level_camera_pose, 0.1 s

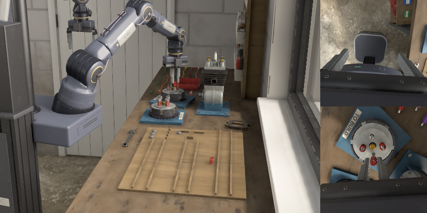R 73 551 2079, 0 100 0, 94 0 35, 15. L -347 377 1996, 0 100 0, 94 0 -33, 110. Base. Camera 668, 0 31 95, 100 0 0
R518638770500600500594500535015 L413594749500600500594500467110 B500500500

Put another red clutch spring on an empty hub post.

R518639770500600500594500535012
